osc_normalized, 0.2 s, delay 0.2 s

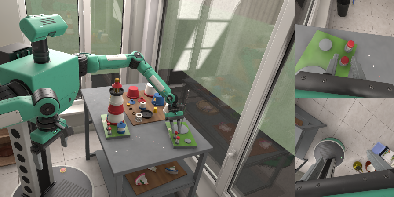R 413 -358 357, 0 0 -100, 0 -100 0, 110. L 714 361 75, 42 -48 -76, -75 -66 1, 33. Base. Camera 874 -805 945, -27 83 -50, 93 36 11

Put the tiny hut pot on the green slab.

[0.000, 0.000, 0.000, 0.000, 0.000, 0.000, -1.00, -0.203, 0.083, 0.114, 0.039, 0.049, 0.198, -0.92, 0.000, 0.000, 0.000]
